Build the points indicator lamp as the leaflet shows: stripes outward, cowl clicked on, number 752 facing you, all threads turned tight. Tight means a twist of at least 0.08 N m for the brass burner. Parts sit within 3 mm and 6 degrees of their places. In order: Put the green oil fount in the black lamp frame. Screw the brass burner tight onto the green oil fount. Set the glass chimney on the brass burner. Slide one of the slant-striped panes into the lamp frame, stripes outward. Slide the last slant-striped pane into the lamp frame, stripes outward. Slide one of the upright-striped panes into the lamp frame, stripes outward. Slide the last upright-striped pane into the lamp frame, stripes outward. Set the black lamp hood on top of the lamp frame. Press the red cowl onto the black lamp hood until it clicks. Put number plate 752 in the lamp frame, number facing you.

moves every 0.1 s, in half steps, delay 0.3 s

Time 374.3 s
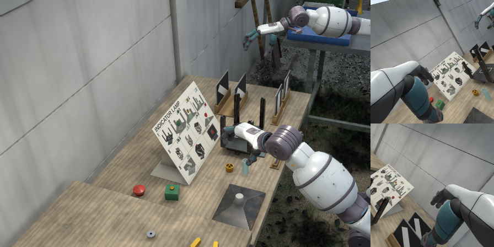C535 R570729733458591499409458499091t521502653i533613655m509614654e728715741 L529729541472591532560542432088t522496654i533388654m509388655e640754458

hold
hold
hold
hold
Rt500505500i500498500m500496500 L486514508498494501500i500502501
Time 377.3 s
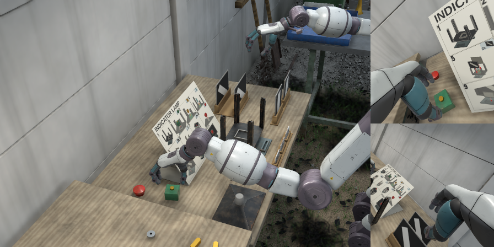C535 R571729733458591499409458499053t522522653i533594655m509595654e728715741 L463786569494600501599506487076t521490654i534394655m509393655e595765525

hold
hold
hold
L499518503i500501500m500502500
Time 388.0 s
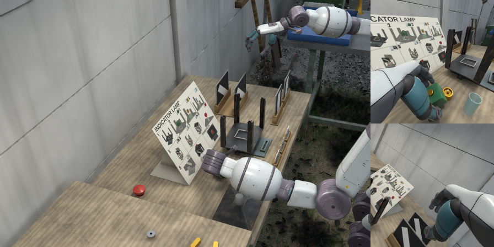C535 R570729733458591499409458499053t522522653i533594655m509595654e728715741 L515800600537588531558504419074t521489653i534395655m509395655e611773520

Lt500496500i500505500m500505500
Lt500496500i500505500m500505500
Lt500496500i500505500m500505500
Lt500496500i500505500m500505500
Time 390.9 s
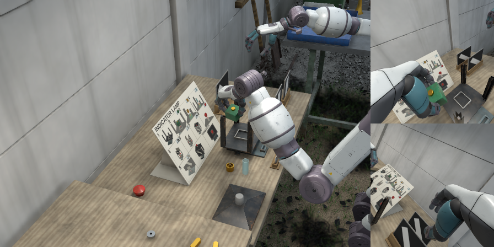C535 R570729733458591499409458499053t522522653i533594655m509595654e728715741 L534740629511597520579503439050t521479653i534408654m509408654e598767538

L538564584481478511500e478484522
L529584564484482509500e491492508
L519598544490488506500e509508499
L511604526495492503500e529522490
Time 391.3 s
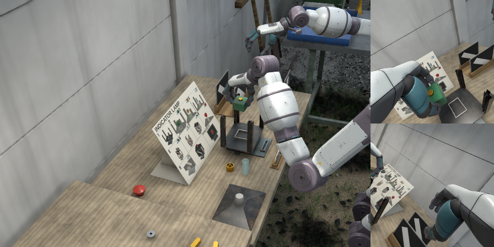C535 R570729733458591499409458499053t522522653i533594655m509595654e728715741 L542747648501600507588503453050t522479653i534408654m509408654e593764545

L507604512
L504596502
L502588499
L500574500e540524486
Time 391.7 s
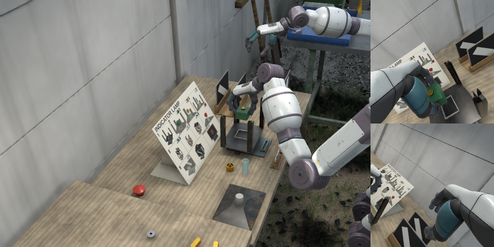C535 R570729733458591499409458499053t522522653i533594655m509595654e728715741 L545768654497600501591503460050t522479653i534408654m509408654e597767543

L500558500e534520491
L500534500
hold
hold
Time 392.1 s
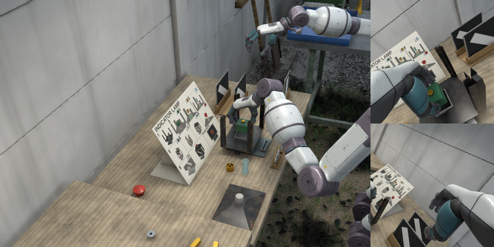C535 R570729733458591499409458499053t522522653i533594655m509595654e728715741 L545783654497600501591503459050t522479653i534408654m509408654e604771540

hold
hold
L499504498
L499508498
L499512498499500498500
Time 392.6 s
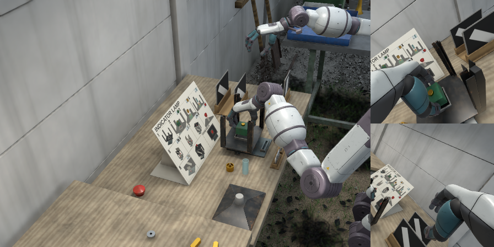C535 R570729733458591499409458499053t522522653i533594655m509595654e728715741 L545785654497600502591503459050t522479653i534408654m509408654e605772540

L499512498
L499510498
L501510497
L502510499
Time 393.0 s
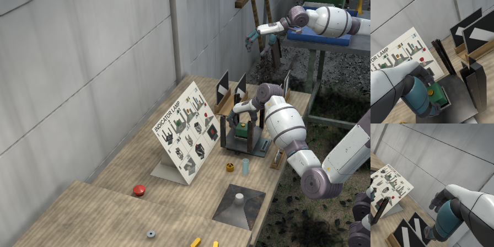C535 R570729733458591499409458499053t522522653i533594655m509595654e728715741 L545787654498600501591503459050t522479653i534408654m509408654e605772539

L502512499
L500500500
hold
hold
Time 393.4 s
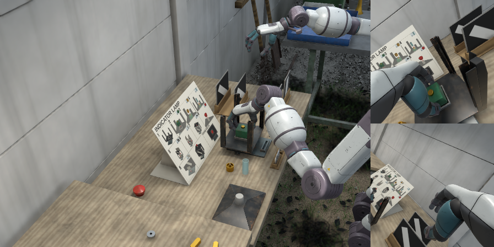C535 R570729733458591499409458499053t522522653i533594655m509595654e728715741 L545789654498600502591503459050t522479653i534408654m509408654e606772539

hold
hold
L500498500
hold
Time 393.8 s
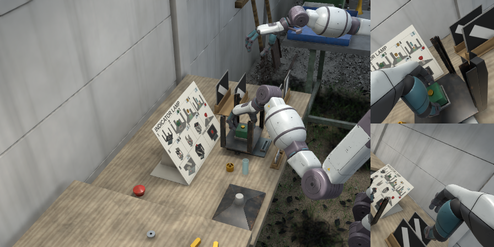C535 R570729733458591499409458499053t522522653i533594655m509595654e728715741 L545789654498600501591502459050t522479653i534408654m509408654e606772539

L500490500
L500478500
L500476500500498500500
hold
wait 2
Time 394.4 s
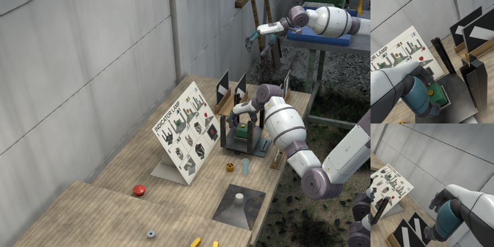C535 R570729733458591499409458499053t522522653i533594655m509595654e728715741 L545786654498600502591503459050t522479653i534408654m509408654e605772540

hold
L500502500
L500508500500502500500
L500512500502502499500
L499512498
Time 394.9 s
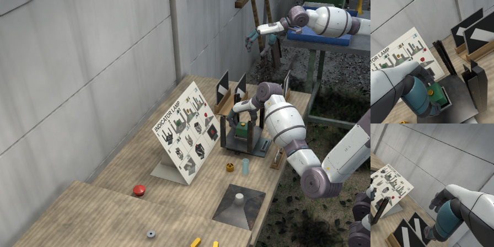C535 R570729733458591499409458499053t522522653i533594655m509595654e728715741 L545785654498600501592502460050t522479653i534408654m509408654e605772540

L499510498
L500510500
L500512500
L500512500
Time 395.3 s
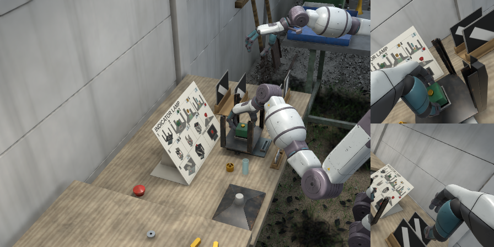C535 R570729733458591499409458499053t522522653i533594655m509595654e728715741 L545787654498600502591502459050t522479653i534408654m509408654e606772539

L500512500
L500510500
L500510500
L500508500
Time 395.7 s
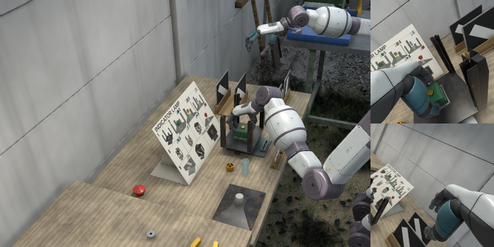C535 R570729733458591499409458499053t522522653i533594655m509595654e728715741 L545790654498600502591502459050t522479653i534408654m509408654e607773538

Lt500478496i499511498m500510498
L500500500
hold
hold
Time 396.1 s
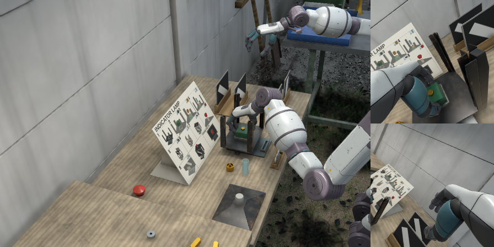C535 R570729733458591499409458499053t522522653i533594655m509595654e728715741 L545791654498600502591503459050t522479653i534408654m509408654e607773538

R500498500
hold
hold
Lt501482497i499509498m500508498
Lt500493499i500503499m500503499
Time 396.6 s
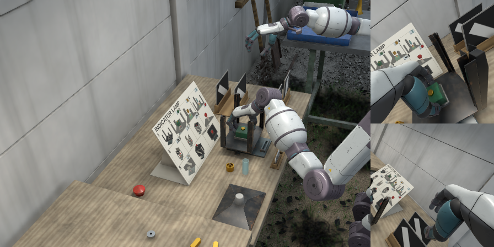C535 R570729733458591499409458499053t522522653i533594655m509595654e728715741 L545791654498600502591502459051t521479653i534408654m509408654e607773538

Lt500501500i500499500m500499500
hold
Li500499500m500499500
Lt500501500i500499500m500499500
Lt500502500i500497500m500497500
Lt500504500i500496500m500496500
Li500497500m500497500
Lt500501500i500498500m500498500
Li500498500m500498500
Lt500501500i500496500m500497500
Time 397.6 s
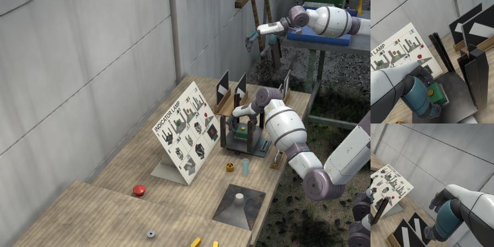C535 R570729733458591499409458499053t522522653i533594655m509595654e728715741 L545791654498600502591502459060t521483653i534403654m509403654e607773538

Lm500497500
hold
hold
Lt500501500m500499500
L500498500
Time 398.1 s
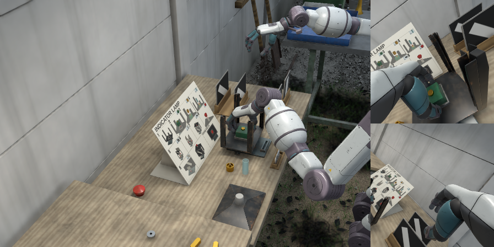C535 R570729733458591499409458499053t522522653i533594655m509595654e728715741 L545791654498600502591502459066t521485653i534399654m509399654e607773538

L500496500t500501500
L500492500
L500468500
L499438498500502500500t500499500i500501500m500501500
L497410495500506500500
L498398489499510498500t500498500i500502500
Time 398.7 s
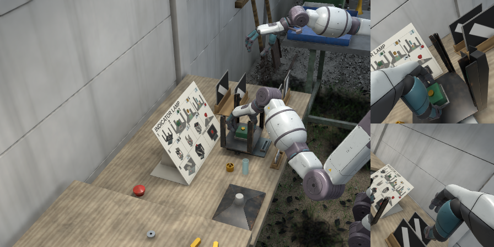C535 R570729733458591499409458499053t522522653i533594655m509595654e728715741 L545790654498600502591502459067t521486653i534399654m509398654e607773539

L494390482499516498500t500497500m500501500e448468503
L492390475499520498500t500491499i500504500m500504499e443464494
L489392462499522498500t500499500i500500501m500500501e442462485
L489398451499524498500t500494500i500504500m500503500
